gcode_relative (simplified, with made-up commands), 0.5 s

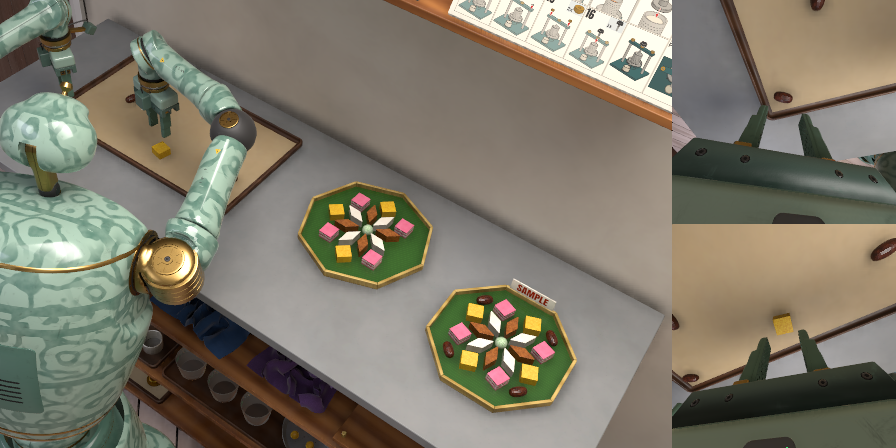R 603 -1 93, -1 0 -100, -52 -85 1, 40. L 658 266 91, 0 0 -100, -73 -69 0, 44. Base. Camera -684 -693 1377, 66 13 -74, 27 -96 8

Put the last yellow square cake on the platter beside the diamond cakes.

T1 G91 G1 X1.7 Y9.6 Z-42.0 A0.1 B0.0 C0.5 S40.2
T2 G91 G1 X1.8 Y8.8 Z-40.9 A0.5 B0.0 C-0.1 S44.3
M100 (base) -0.1 -0.2 0.0
